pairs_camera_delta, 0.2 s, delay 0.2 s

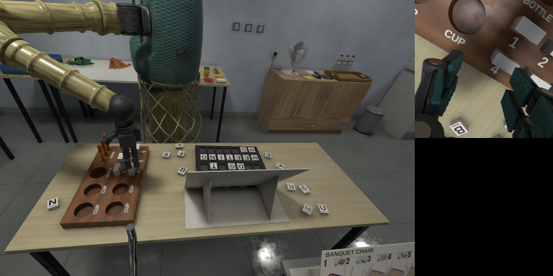R -308 85 784, -8 80 60, -37 -58 72, 58. Base. Camera 705, 9 -80 -59

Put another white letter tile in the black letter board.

position x=-105 y=+38 z=-36 rotation rx=+0.0 ry=-2.7 rz=-1.8 | base forward=+0 left=+0 turn_left=+0.0
